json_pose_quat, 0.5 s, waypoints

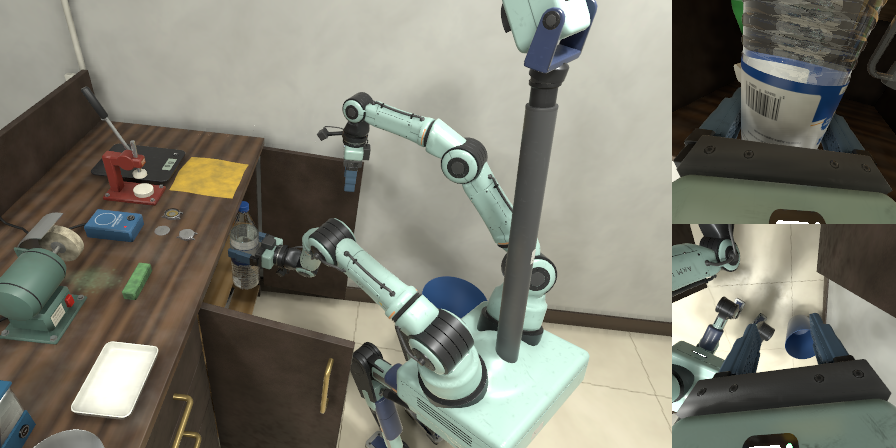R 440 -21 811, 0 0 -100, 75 -67 0, 62. L 603 253 591, 86 51 0, -51 86 0, 87. Camera -327 770 1548, 55 -54 -63, -65 -76 8
{"right": {"position": [0.440, -0.021, 0.811], "rotation": [0.001, -0.912, -0.409, -0.001], "gripper": 0.062}, "left": {"position": [0.603, 0.253, 0.591], "rotation": [0.682, -0.188, 0.682, 0.186], "gripper": 0.087}}

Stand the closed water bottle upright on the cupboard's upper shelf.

{"left": {"position": [0.668, 0.349, 0.593], "rotation": [0.678, -0.206, 0.677, 0.202], "gripper": 0.081}}
